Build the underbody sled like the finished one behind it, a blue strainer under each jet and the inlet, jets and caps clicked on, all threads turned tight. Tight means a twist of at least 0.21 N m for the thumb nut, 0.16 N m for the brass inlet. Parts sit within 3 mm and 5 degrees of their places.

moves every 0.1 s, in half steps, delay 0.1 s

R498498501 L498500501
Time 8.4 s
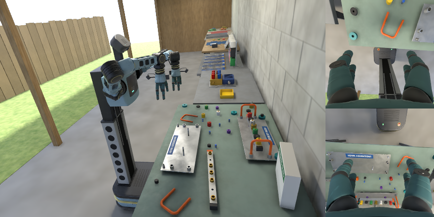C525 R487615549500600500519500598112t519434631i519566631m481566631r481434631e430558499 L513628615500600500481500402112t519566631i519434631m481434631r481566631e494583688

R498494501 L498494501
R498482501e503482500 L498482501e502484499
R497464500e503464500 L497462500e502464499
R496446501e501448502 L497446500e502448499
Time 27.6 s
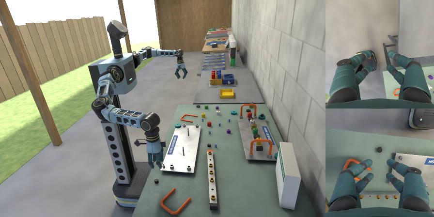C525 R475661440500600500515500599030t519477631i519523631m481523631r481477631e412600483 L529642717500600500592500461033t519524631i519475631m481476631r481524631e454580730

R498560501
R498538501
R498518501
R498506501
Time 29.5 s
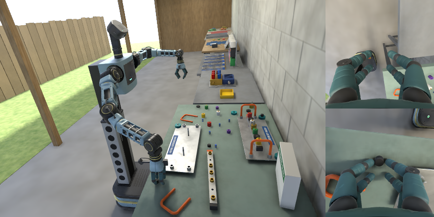C525 R475686440501600500514500599020t519482631i519518631m481518631r481482631e418610488 L529642717500600500592500461033t519524631i519475631m481476631r481524631e454580730

Rt500505500i500495500m500495500r500505500
Rt500499500i500499500m500495500r500505500
Rt500499500m500495500r500505500
Rt500502499i500497499m500499499r500501499
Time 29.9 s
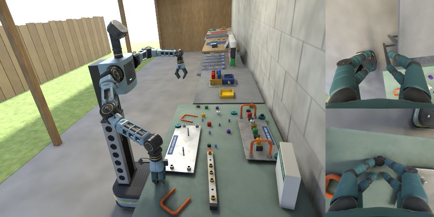C525 R475686440501600500514500599019t519483631i519518632m481513631r481487631e418610488 L529642717500600500592500461033t519524631i519475631m481476631r481524631e454580730

Rt500511497i500485495m500489495r500511495
Rt500519492i500474488m500478488r500522488
R497496500t500522489i500468482m500473484r500527484
R497482500t500521490i500468482m500479487r500521487
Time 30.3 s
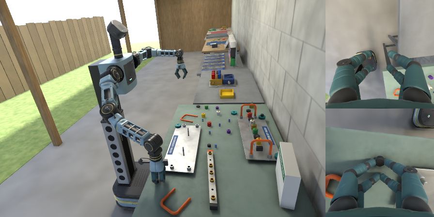C525 R475686440501600500515500599015t519485630i519516631m481505628r481495628e418610488 L529642717500600500592500461033t519524631i519475631m481476631r481524631e454580730

R499462506i500467482m500479487r500521487
R506434529500494500500
R512418560500486500500
R524432602501476502500e455472485
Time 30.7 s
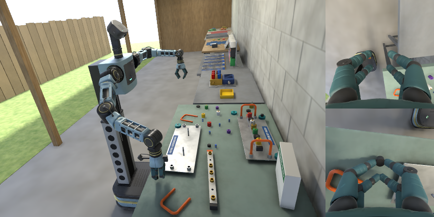C525 R476678442501600500513500599014t519486630i519516631m481505628r481495628e415608487 L529642716500600500592500461033t519524631i519475631m481476631r481524631e454580730

R533458636501468502500e469488494
R540480656501464502500
R542488662503462500500
R540492663503462500500
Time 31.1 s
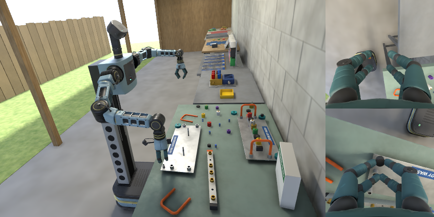C525 R482671464500600499495501600014t519486630i519516631m481505628r481495628e409604485 L529642717500600500592500461033t519524631i519475631m481476631r481524631e454580730

R540492663504462499500
R540492663502462499500
R542492665502462499500
R543492664502462499500
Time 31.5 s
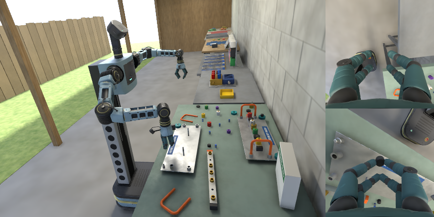C525 R489670492500600499473501596014t519486630i519516631m481505628r481495628e412609487 L529642717500600500592500461033t519524631i519475631m481476631r481524631e454580730

R542490662503462500500
R543490661503462500500
R542490662503462500500
R541492660502462499500
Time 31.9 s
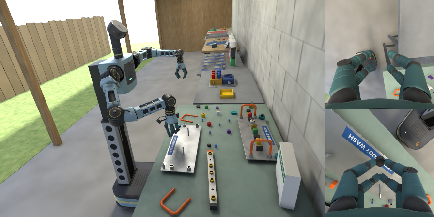C525 R497668520500600499452500588014t519486630i519516631m481505628r481495628e423618494 L529643717500600500592500461033t519524631i519475631m481476631r481524631e454580730

R541490660502462499500
R540490656502464499500e595516572
R537492650502466499500e595500569
R533498628502470499500e582488559
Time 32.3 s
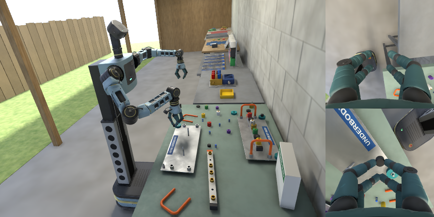C525 R505667548500600499433500575014t519486630i519516631m481505628r481495628e439624506 L529643717500600500592500461033t519524631i519475631m481476631r481524631e454580730

R525506603502474499500e564492553
R516516564
R507524531
R501522507502498499500
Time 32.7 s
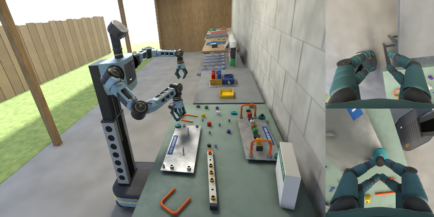C525 R509668565500600499424500565014t519486630i519516631m481505628r481495628e451623515 L529643717500600500592500461033t519524631i519475631m481476631r481524631e454580730

R496516498
R496510498
hold
R499502498
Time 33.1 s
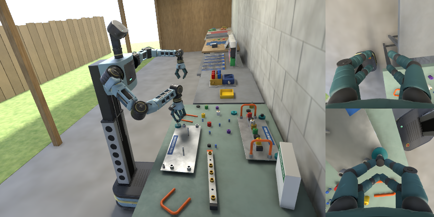C525 R509671565500600500423500564014t519486630i519516631m481505628r481495628e451624516 L529643717500600500592500461033t519524631i519475631m481476631r481524631e454580730

hold
Rt500519492i500467481
hold
hold
hold
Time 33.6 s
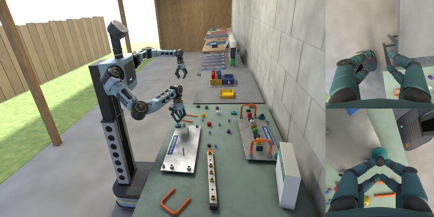C525 R509672565500600500423500564014t519486630i519516631m481505628r481495628e451624516 L529643717500600500592500461033t519524631i519475631m481476631r481524631e454580730

hold
R497500497
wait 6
R499504498
R496508498
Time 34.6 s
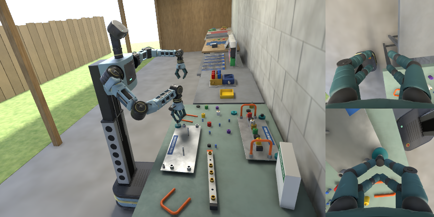C525 R509672565500600500423500564014t519486631i519516631m481505628r481495628e451624516 L529643717500600500592500461033t519524631i519475631m481476631r481524631e454580730

R496514498
R496514498
R499514498
R499510498
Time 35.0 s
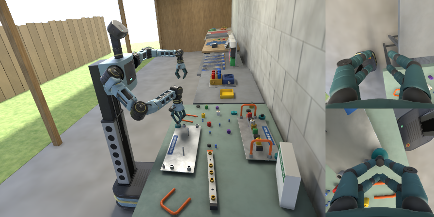C525 R509674565500600500423500564014t519486631i519516631m481505628r481495628e450625516 L529643717500600500592500461033t519524631i519475631m481476631r481524631e454580730

R499506498
hold
hold
hold
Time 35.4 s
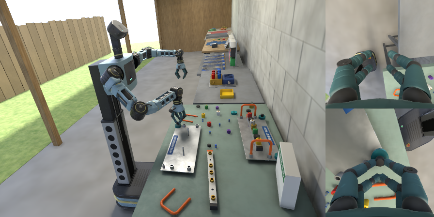C525 R509675565500600500423500564014t519486631i519516631m481505628r481495628e450625516 L529643717500600500592500461033t519524631i519475631m481476631r481524631e454580730

R499504498
R499508498t500515494i500474487m500484491r500516491
R497508500t500505498i500491496m500494497r500506497
Rt500499500i500501500m500501500r500499500
Rt500497500i500503500m500503500r500497500
